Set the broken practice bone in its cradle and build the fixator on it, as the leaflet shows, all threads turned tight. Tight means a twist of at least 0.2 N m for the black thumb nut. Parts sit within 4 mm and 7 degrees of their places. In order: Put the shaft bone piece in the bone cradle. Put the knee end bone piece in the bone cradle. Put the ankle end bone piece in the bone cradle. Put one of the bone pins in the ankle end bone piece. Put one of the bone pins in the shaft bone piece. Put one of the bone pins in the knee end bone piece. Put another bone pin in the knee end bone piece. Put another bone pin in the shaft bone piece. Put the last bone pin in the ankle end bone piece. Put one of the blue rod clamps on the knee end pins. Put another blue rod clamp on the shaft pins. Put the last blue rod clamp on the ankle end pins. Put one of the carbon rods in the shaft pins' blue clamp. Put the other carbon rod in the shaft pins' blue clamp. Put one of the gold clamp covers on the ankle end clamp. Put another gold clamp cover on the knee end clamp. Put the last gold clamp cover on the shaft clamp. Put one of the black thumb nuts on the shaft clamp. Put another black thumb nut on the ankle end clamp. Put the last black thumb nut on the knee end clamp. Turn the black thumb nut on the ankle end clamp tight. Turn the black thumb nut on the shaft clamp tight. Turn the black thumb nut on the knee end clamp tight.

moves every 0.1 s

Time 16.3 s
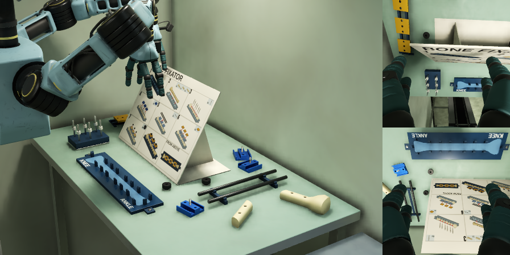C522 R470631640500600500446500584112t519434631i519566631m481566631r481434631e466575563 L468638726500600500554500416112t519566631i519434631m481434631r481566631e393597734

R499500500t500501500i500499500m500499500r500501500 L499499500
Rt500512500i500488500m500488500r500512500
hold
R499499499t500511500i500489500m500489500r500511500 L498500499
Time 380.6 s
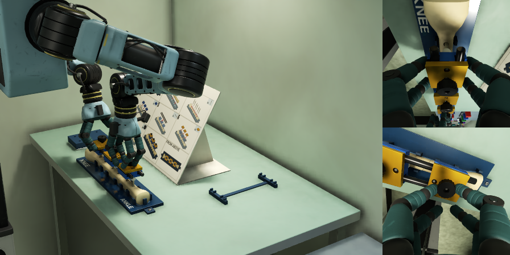C522 R456678616494600494571500430021t518482631i519519631m481513629r481487629e499598559 L434684660518594471585499553047t519532631i519469630m481469630r481532631e361600705

R493500507500570500500t500505498i500492498m500501500r500499500e494516491
R496500508500571499500t500504499i500494498
R497500508500571499500m500502500r500498500
R500500509500571500500t500505499i500493498m500501500r500499500
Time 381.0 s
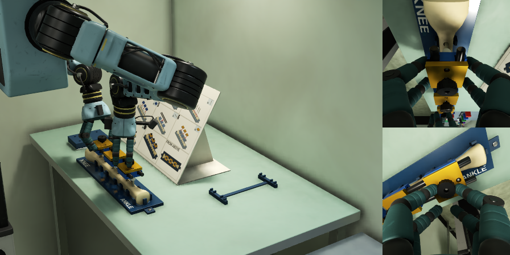C522 R454678619492600500497500400021t518482631i519519631m481514629r481486629e497604556 L434684660518594471585499553047t519532631i519469630m481469630r481532631e361599705

R502500509501571500500t500506498i500491497m500499499r500501499
R504500508501571500500i500490497m500497499r500503499
R505500507500570500500
R507500505500570500500t501506498
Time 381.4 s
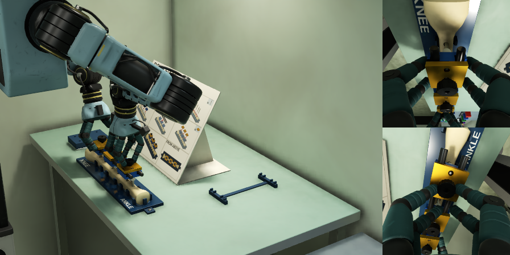C522 R456678623494600506425499433021t518482631i519519631m481512629r481488629e494610552 L434684660518594471585499553047t519532631i519469630m481469630r481532631e361599705

R509500504500570500500
R509500502500571499500i499490497
R510500500500571499500t500506498i499490497e487517492
R509500497500571499500i499491497e487516493
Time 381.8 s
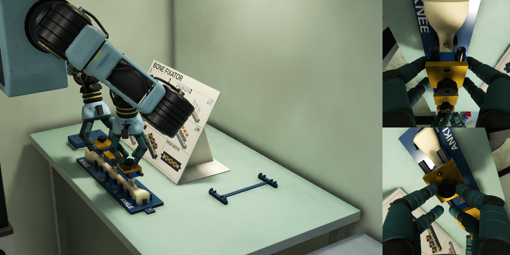C522 R459678624500600508400500509020t519482631i519519631m481512628r481488629e489617549 L434684660518594471585499553047t519532631i519469630m481469630r481532631e361599705

R509500495501569499500i499491497m500501500r500499500
R508500494501563499500i499491497
R506500494500553500500i499491497
R504500496500534500500
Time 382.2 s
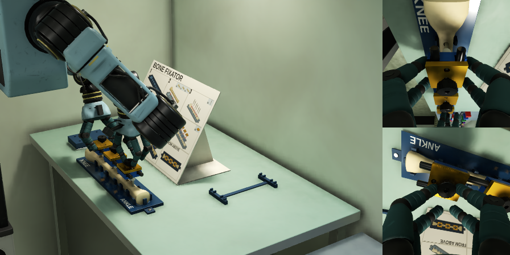C522 R462678622506600506430500571021t519482631i519519631m481513629r481487629e485622547 L434684660518594472585499553047t519532631i519469630m481469630r481532631e361600705

R502500497500517500500i499489497m500498500r500502500
Rt500507498
hold
R499500499i499489497
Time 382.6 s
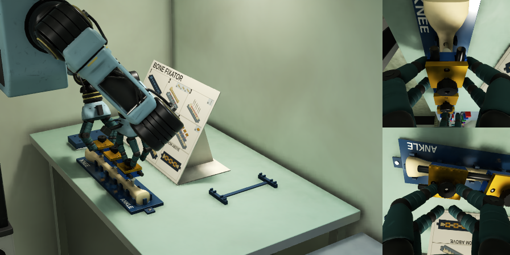C522 R462678622506600505436500577020t519482631i519519631m481511628r481489629e483623546 L434684660518594471585499553047t519532631i519469630m481469630r481532631e361600705

Rt500505498i499490497m500501500r500499500
Rt500503499i500495498m500501500r500499500
R499499499t500501500i500501500m500501500r500499500
Rt500498500i500502500m500502500r500498500 Li500515497r500482495
Rt500496500i500504500m500504500r500496500
R499499499500494500500t500493500i500506500m500508501r500491501
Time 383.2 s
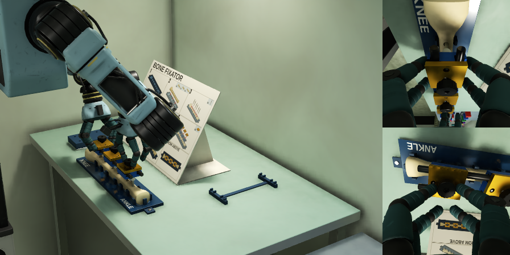C522 R462678622506600505436500577026t519479631i519522631m481514629r481486629e483623547 L434684660518594471585499553047t519532631i519469631m481469630r481531631e361600705

R498499501500482500500i500505500m500509502r500490502
R496499502500465500500t500497500i500502500m500508502
R493498503500449500500m500506502r500494502
R491498502500438500500m500504501
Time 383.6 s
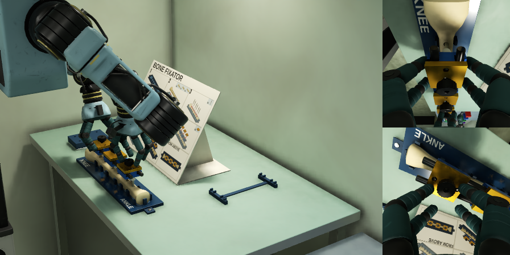C522 R461678623504600507410500544034t519475631i519525631m481522631r481477631e486620548 L434684660518594472585499553047t519532631i519469631m481468630r481531630e361600705

R490498501500432500500
R490499499500431500500
R490499497500430500500m500501500r500499500e516479509
R490499495500430501500e516478510
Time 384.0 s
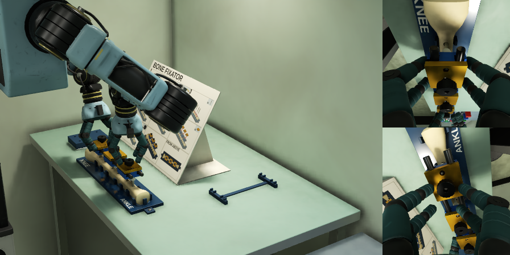C522 R457677623498600508406500467034t519475631i519525631m481524631r481476631e491615550 L434684660518594472585499553047t519532631i519469631m481468630r481531630e361600705

R491499494500430501500 Li500516497m500518496r500484496
R492500492500430501500
R494500490500430500500
R496500489500430500500
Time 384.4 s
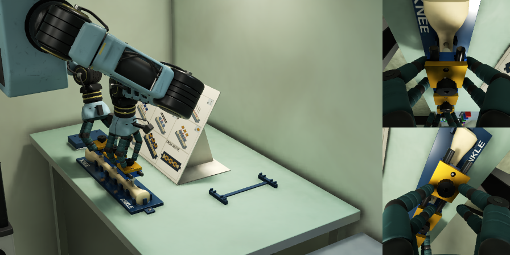C522 R455677621493600503459500409034t519475631i519525631m481524631r481475631e495608554 L434684660518594472585499553047t519532631i519469631m481469630r481531630e361600705

R498499489500430500500
R500499489500430500500
R502499489500430500500
R503500489500430501500
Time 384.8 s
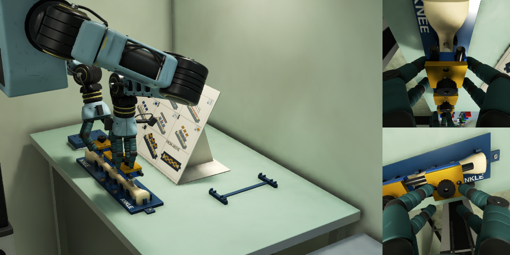C522 R455677617493600497538500408034t519475631i519525631m481524631r481475631e498602557 L434684660518594472585499553047t519532631i519469631m481469630r481531630e361600705

R505500490499430500500
R507500491499430500500
R509499493500429500500
R510500495500430500500
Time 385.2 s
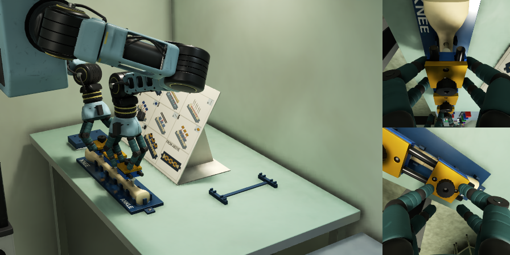C522 R457677615497600492593500464034t519475631i519525631m481524631r481475631e500596561 L434684660518594472585499553047t519532631i519469631m481469630r481531630e361600705

R510500497500430500500
R509501499500434500500
R508501501499441500500
R506501501499456500500
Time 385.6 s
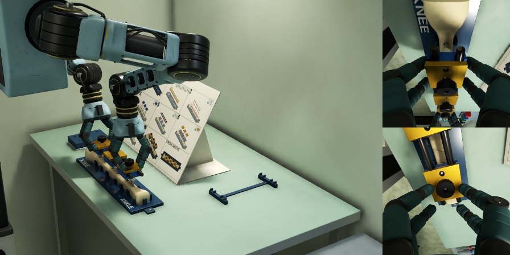C522 R461678615503600492593500537034t519475631i519525631m481524631r481475631e501590564 L434684660518594472585499553047t519532631i519469631m481469630r481531630e361600705

R503500500500475500500
hold
hold
R500500498500500500500
hold
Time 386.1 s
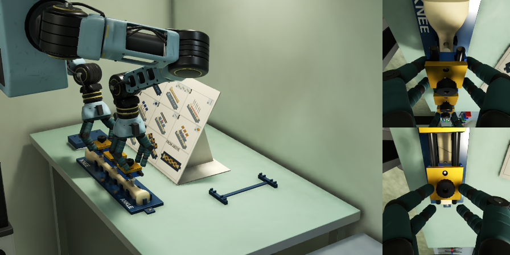C522 R461678615504600493587500550034t519475631i519525631m481524631r481475631e501589565 L434684660518594472585499553047t519532631i519469631m481469630r481531630e361600705

Rt500505500i500494500m500495500r500505500
hold
R499499498t500505500i500494500m500495500r500505500
Rt500501500i500498500m500499500r500501500
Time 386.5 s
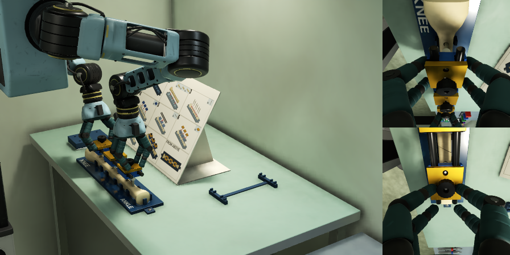C522 R461678615504600493587500550024t519480631i519520632m481520631r481480631e501589565 L434684660518594471585499553047t519532631i519469631m481469630r481531630e361600705

Rt500508497i500488496m500489496r500511496
Rt500515494i500477490m500478491r500522491
Rt500520491i500470485m500472486r500528486
Rt500518493i500473487m500481491r500520490 Lt500491499m500517497r500484497
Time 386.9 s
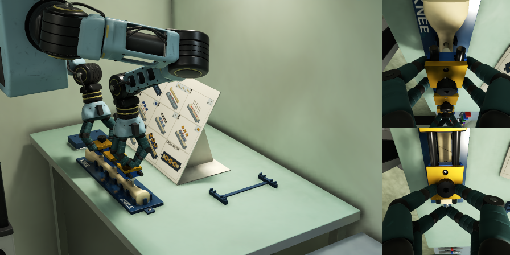C522 R461678615504600493587500550019t519482630i519518631m481505626r481494626e501589565 L434684660518594471585500553047t519532631i519469631m481469630r481531630e361600705

R499499499500502500500t500516494i500475488m500489495r500511495
R498499498500511500500t500514495i500477490m500492497r500509496
R496499497500524500500t500509498i500485494m500499500r500501500
R494499497500540500500t500504499i500491497m500505502r500496502
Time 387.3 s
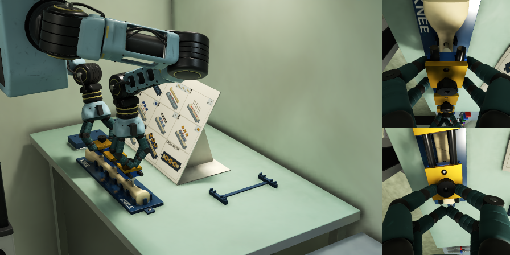C522 R460678615503600492593500536020t518482630i519518631m481506627r481493627e501590565 L434684660518594471585499553047t519532631i519469631m481469631r481532631e361600705

R492499497501553500500t500504499i500492497m500505502r500495502
R491500498501561500500t500505499i500492498e498514491
R490500500501565500500t500506499i500491498m500502501r500499501
R490500502500566500500t500507498i500489497m500499500r500501500
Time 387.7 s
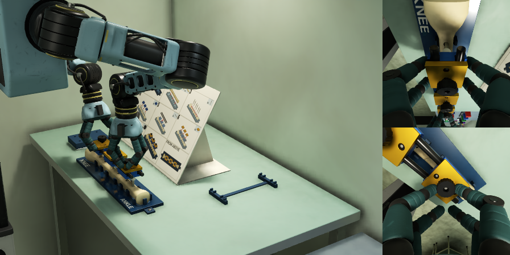C522 R457678615497600492595500468021t518481631i519519631m481510628r481490629e500594562 L434684660518594472585499553047t519532631i519469631m481469631r481532631e361600705

R491500503500564500500t500508498i500488496m500497499r500503499
R493500504500558500500
R495500504500549500500m500499499
R496500502500532500500t500506498i500490496m500501500r500499500
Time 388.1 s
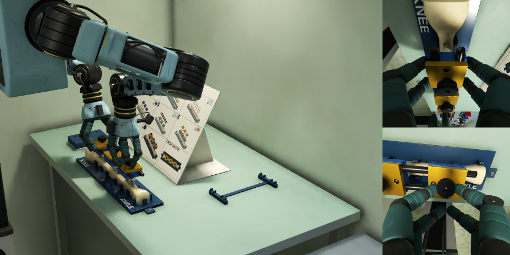C522 R455678617493600495556500417020t518482631i519518631m481508628r481492628e499599558 L434684660518594472585499553047t519532631i519469631m481469631r481532631e361600705

Rt500505498i500492497m500504501r500497501
Rt500503499i500495498m500506502r500494502
hold
hold
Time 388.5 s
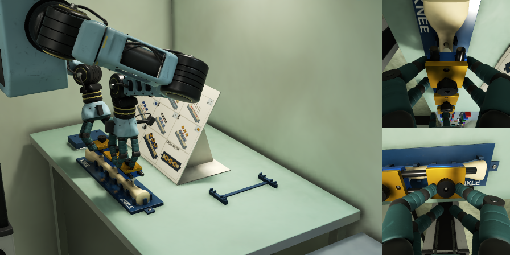C522 R455678617493600496549500413022t518481631i519519631m481513629r481487629e499601558 L434684660518594472585499553047t519532631i519469631m481469631r481532631e361600705

R500499498t500503499m500501500r500499500
R500498498t500501500i500498500m500499500r500501500
Rt500499500i500501500m500499499
Rt500497500i500503500m500502500r500498500
R500498499500499500500t500495500i500505500m500505500r500495500
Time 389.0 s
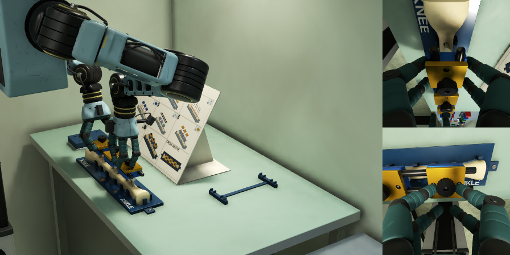C522 R455678617492600496549500413025t518479631i519520631m481513629r481487629e499600558 L434684660518594472585499553047t519532631i519469631m481469631r481532631e361600705

R500496499500498500500t500495500i500505500m500509501r500491501
R500495499500496500500t500497500i500503500m500508502r500491501
R500494498500496500500m500507502r500493501
Rr500495501
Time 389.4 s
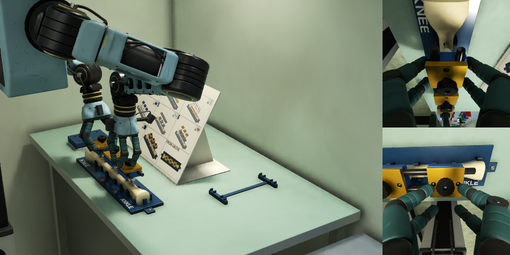C522 R455676617493600495552500415033t518475631i519524631m481522630r481479630e499600558 L434684660518594472585499553047t519532631i519469631m481469631r481532631e361600705

R499497498
R499499499501499500500
Rm500501500
hold
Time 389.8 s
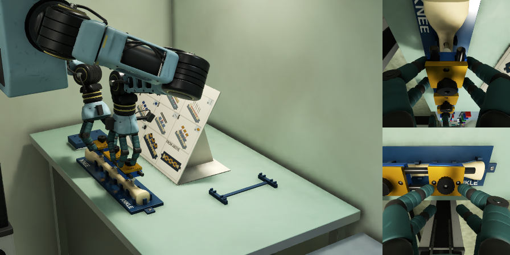C522 R455676617493600496553500415033t518475631i519524631m481524631r481476631e499599558 L434684660518594472585499553047t519532631i519469631m481469631r481532631e361600705

hold
Rt501512500i500488500m500488500r500511500
R500499498
Rt500512500i500488500m500488500r500512500
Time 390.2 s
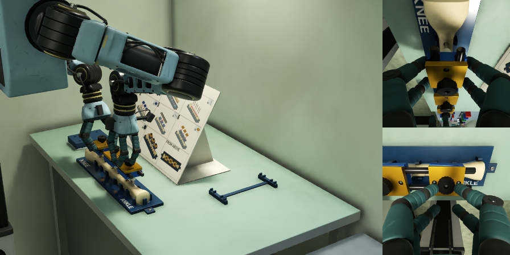C522 R455676617493600496553500415020t519482632i519519632m481515631r481484631e499599558 L434684660518594472585499553047t519532631i519469631m481469631r481532631e361600705

Rt500503498i500493497m500495498r500505498
Rt500505496i500489494m500494496r500506496
Rt500503497i500491495m500499497r500501498
Rt500509498i500488496m500494498r500505498
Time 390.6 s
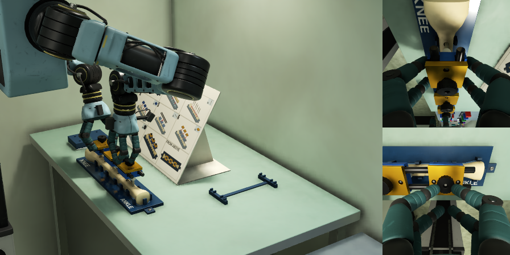C522 R455675617493600496553500415014t519484630i519514629m481510628r481490628e499599558 L434684660518594472585499553047t519532631i519469631m481469631r481532631e361600705

Rr500504500
Rt500508499i500491498m500495499r500505499
Ri500491498m500495499r500505499
Rt500507498i500489497m500495498r500505498
Rt500508497i500488496m500494498r500506498
Ri500487495m500493497r500507497
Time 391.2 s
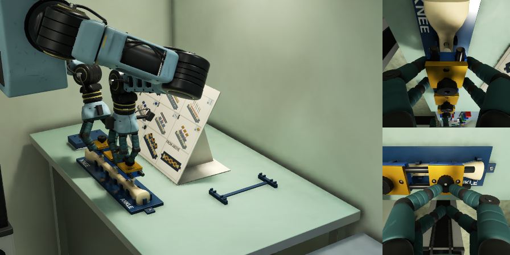C522 R455675617493600496553500415008t518487630i519512630m481505628r481494628e499599558 L434684660518594472585499553047t519532631i519469631m481469631r481532631e361600705

Rt500510496i500486494m500492496r500508496
Ri500485494m500491496r500509496
Rt500511495i500483492m500490495r500510495
R499503499t500512495i500482492m500489495r500511495
R499505498t500513495i500481491m500488494r500512494
R499508498t500514494i500480490m500487493r500513493
R500510498i500479489m500486492r500514492
R500511498t500515493i500477488m500485491r500515491
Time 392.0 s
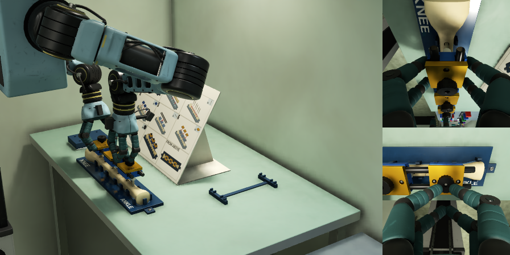C522 R455675617494600497553501415008t518488630i519512630m481505628r481494628e499599558 L434684660518594472585499553047t519532631i519469631m481469631r481532631e361600705

Rt500516493i500476488m500484491r500516491
Rt500516492i500475487m500483490r500517490
Rt500517492i500474486m500482489r500518489
Rt500518491i500473485m500481488r500519488
Rt500519491i500472485m500480487r500520487
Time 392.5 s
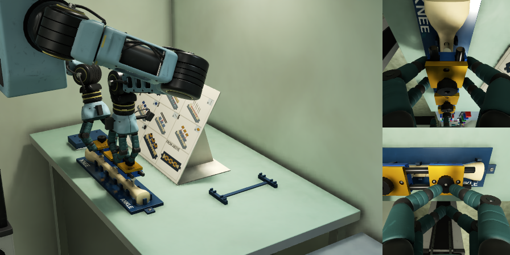C522 R455675617494600497553501415008t518487630i519512629m481505628r481494628e499599558 L434684660518594472585499553047t519532631i519469631m481469631r481532631e362600705

R499510498498503502500t500520491i500471484m500479487r500521487
R498510500498517502500t500520490i500470483m500478486r500522486
R496511502499532502500t500521490i500469482m500477485r500523485
R496511504499544502500
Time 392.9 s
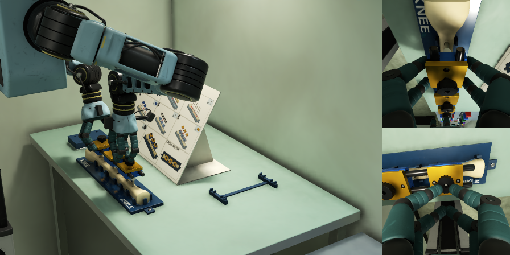C522 R455675617494600497540500408008t518487630i519512629m481504628r481494628e499600557 L434684660518594472585499553047t519532631i519469631m481469631r481532631e362600705

R497512506499550502500t501522488i500467480m500476483r500525483
R498512506499552502500
R499512507500552502500
R501513506500552502500
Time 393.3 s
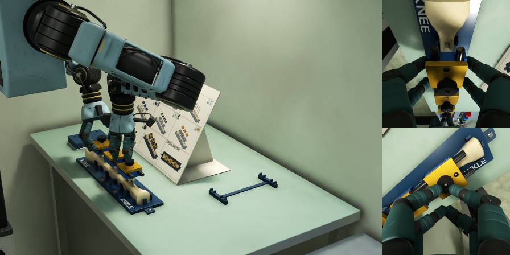C522 R454675620494600501484500401009t519487630i519512629m481504627r481494628e497605556 L434684659518594472585499553047t519533631i519469631m481469631r481532631e362600705

R503513506501552502500
R504513506501552502500
R505513505501550502500e491515492
R504513503501536502500
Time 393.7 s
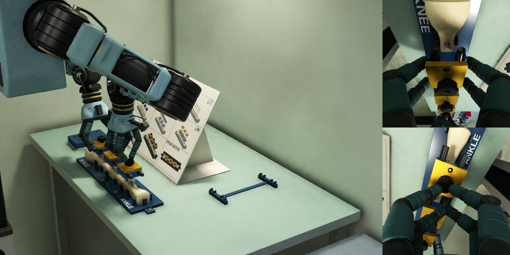C522 R455675622496600505432501427009t518487629i519512629m481504627r481494628e494610554 L434684659519594472585499553047t519533631i519470631m481469631r481532631e362600705

R502513501501520502500
hold
hold
hold
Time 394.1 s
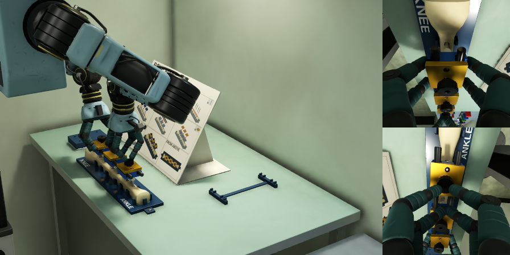C522 R455675623497600505421501439009t518487629i519512629m481504627r481494628e494610554 L434684659518594472585499553047t519533631i519470631m481469631r481532631e362600705

R503513500502518502500
R505513501502531502500
R505513501502531502500
hold
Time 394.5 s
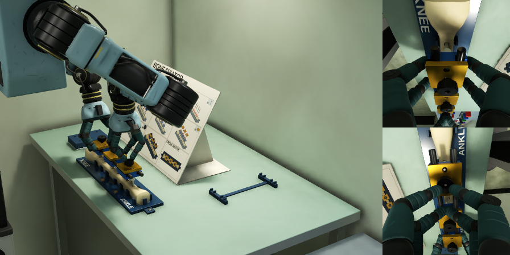C522 R456675624498600506409500459009t517487629i519512629m481504627r481494628e492612552 L434684660519594472585499553047t519533631i519470631m481469631r481532631e362600705

hold
hold
R501513499501502501500
hold
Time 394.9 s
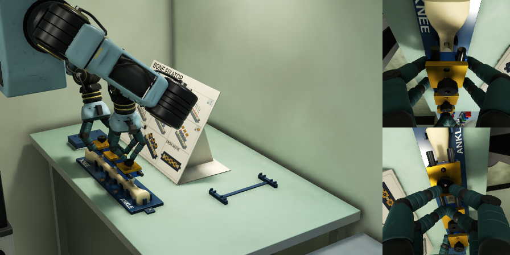C522 R457675624498600506407500464008t517487629i519512629m481504627r481494628e492613552 L434684660519594472585499553047t519533631i519470631m481469631r481532631e362600705

hold
hold
R504513500502518501500
R506513500502532501500
